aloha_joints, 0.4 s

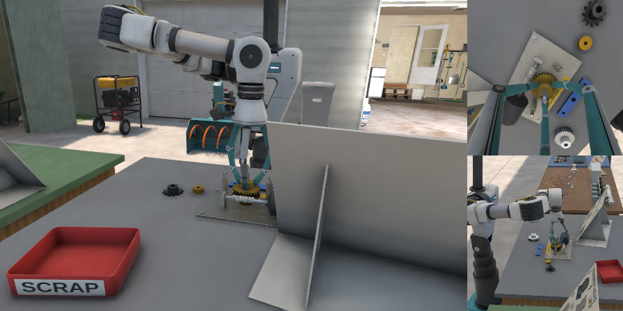R joints 111 18 -99 122 98 -80 -86, 450 72 62, 0 0 -100, -99 -16 0, 29, tips 0 -21 199, 18 11 200, -18 11 200. Torso joints 246. Base. Camera 1068 274 340, -89 -34 -31, -37 93 3
[1.938, 0.309, -1.723, 2.133, 1.715, -1.390, -1.504, 0.17, 0.000, -0.021, 0.199, 0.018, 0.011, 0.200, -0.018, 0.011, 0.200, 0.246, 0.000, 0.000, 0.000]

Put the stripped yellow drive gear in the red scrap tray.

[1.950, 0.311, -1.709, 2.130, 1.734, -1.400, -1.509, 0.07, 0.000, -0.012, 0.197, 0.009, 0.005, 0.196, -0.008, 0.005, 0.196, 0.246, 0.000, 0.000, 0.000]
